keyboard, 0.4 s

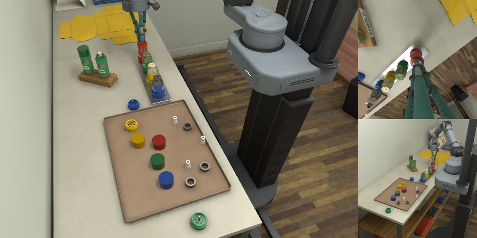R -173 631 1144, 0 100 0, -31 0 95, 12. Base. Camera 766, 0 71 70, 100 0 0

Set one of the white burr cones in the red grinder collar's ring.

> z40
